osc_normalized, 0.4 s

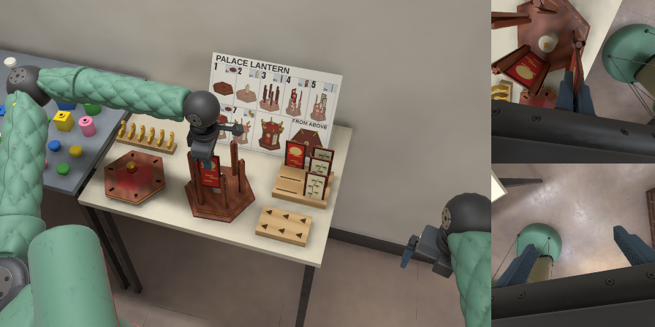R 510 -538 339, 0 0 -100, 0 -100 0, 110. L 604 73 228, 0 1 -100, -95 -32 0, 3. Base. Camera -48 -439 1236, 54 33 -78, 50 -87 -2

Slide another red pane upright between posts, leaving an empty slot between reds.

[0.000, 0.004, 0.002, 0.000, 0.000, 0.000, -1.00, -0.002, 0.001, -0.413, 0.004, 0.002, -0.001, 1.00, 0.000, 0.000, 0.000]
